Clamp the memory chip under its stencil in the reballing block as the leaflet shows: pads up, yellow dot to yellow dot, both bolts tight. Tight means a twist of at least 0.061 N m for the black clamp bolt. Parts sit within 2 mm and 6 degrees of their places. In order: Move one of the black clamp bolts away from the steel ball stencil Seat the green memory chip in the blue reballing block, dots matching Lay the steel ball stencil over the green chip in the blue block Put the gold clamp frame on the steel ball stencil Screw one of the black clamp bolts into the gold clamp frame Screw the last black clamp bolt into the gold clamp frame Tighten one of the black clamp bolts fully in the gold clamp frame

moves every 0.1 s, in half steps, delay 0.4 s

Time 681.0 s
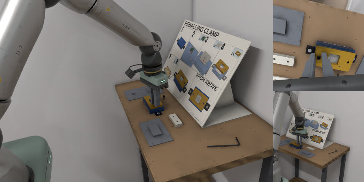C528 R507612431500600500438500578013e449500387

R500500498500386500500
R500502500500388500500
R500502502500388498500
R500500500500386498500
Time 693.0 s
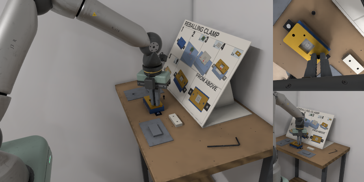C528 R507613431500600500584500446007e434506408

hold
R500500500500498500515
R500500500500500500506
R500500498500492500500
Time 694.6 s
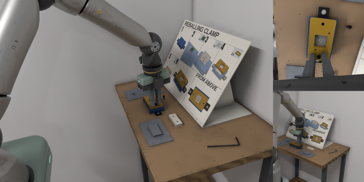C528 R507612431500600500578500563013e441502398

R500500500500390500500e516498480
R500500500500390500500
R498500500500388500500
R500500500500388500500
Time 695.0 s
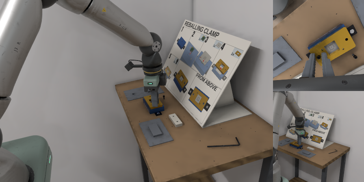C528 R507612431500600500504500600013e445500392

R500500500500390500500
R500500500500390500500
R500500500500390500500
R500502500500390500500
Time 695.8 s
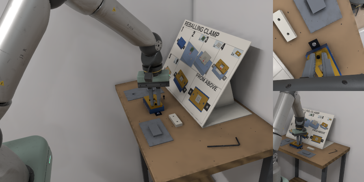C528 R507612431500600500400500500013e453500382

R500500500500438500500
R498500500500480500500
hold
R498500500500508500500
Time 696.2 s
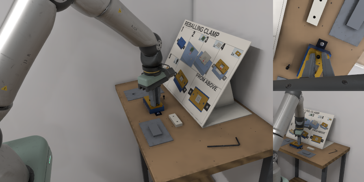C528 R508612431501600500441501419007e459502375

R498500500500548500500
R498500500500590502500
R498500500500608502500
R498502500498612500500
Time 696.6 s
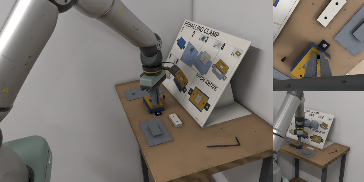C528 R508612431501600500448501415007e459502374

R500500500498612500500
R500500500500612500500
R500500500500610500500
R500502500500610500500
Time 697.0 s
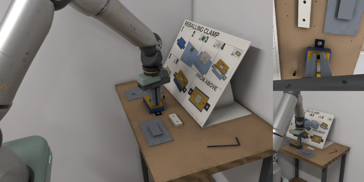C528 R507612431501600500403501476007e455501380

R500500500500612500500
R500500500500612500500
R500502500500610500500e475502531
R500502500500610500500
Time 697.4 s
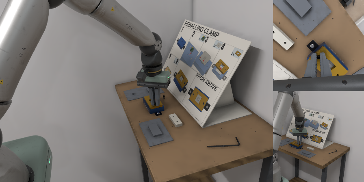C528 R507612431500600500412500548007e452500384

R500502500500610500500
R500500500500610500500
R500502500500610500500
R500502498500610500500
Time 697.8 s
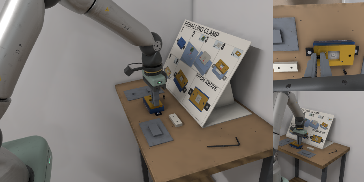C528 R507612431500600500479500598007e447501390

R500502498498612500500
R500502498498612500500
R500502498498610500500
R500502498500610500500
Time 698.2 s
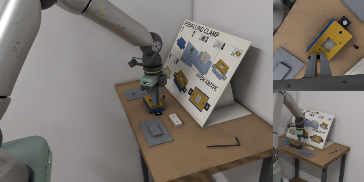C528 R507612431500600500560500580007e442502396

R500502498500610498500
R500502498498610500500
R500502498498610500500
R500502498498604500500
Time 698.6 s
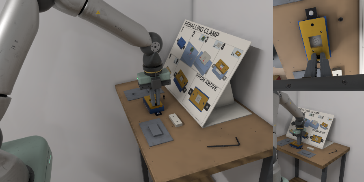C528 R507612431500600501600501496007e437504404

R500500498500564500500
R500500498500520500500
hold
R498500499498500500500
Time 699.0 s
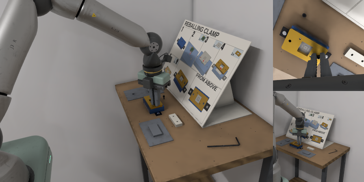C528 R507613431500600501564501424007e432508410

hold
hold
R500500498500498500514
R500500498500498500506
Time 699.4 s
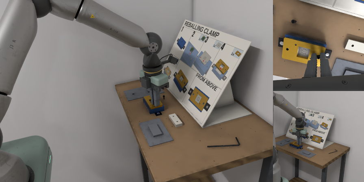C528 R507613431500600501557501418007e432508411

hold
hold
hold
hold
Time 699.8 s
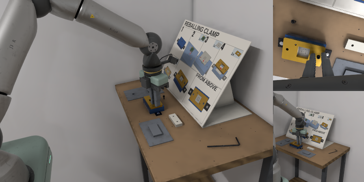C528 R507613431500600501557500418021e432508411

R500486502500496500500
R501474504500486500504
R502480510500458500500e501494494
R506494515498430500500
R509498520500414500500
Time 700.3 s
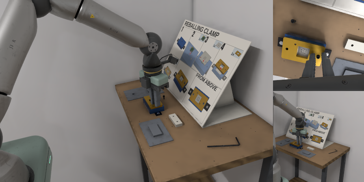C528 R507612431500600500557500418013e432508411

R511498520500406500500
R511500520500402500500
R510500522500402500500
R509500520500402500500
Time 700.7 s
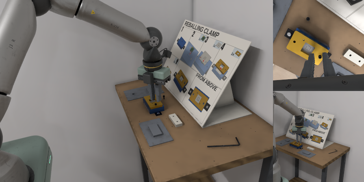C528 R508609434500600500584500446017e432507409

R509500520500402500500
R511500520500404500500
R511500520500404500500
R510500522500402500500
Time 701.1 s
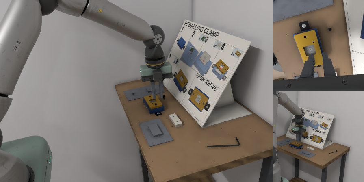C528 R511609439500600500596500528017e439506405

R510500522500402500500
R509500520500404500500
R509500520500402500500
R509500520500402500500
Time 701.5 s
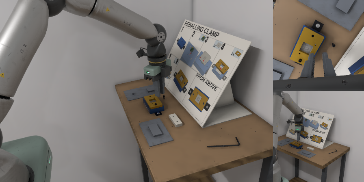C528 R513609444500600500551500586017e445507402

R512502522500404502500
R509508520500412502500
R508514517500424500500
R504524509500452498500
